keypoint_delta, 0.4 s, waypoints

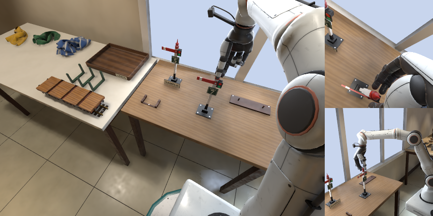R 254 449 534, -21 90 -38, 46 43 78, 29, tips 21 41 177, 33 92 178, 8 92 178, -14 57 94, -30 55 84. Base. Camera 738, 0 80 60, 100 0 0

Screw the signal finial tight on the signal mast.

R461499506605501485540501496t500499500i500501500m500500500r500500500l500500500 B500500500
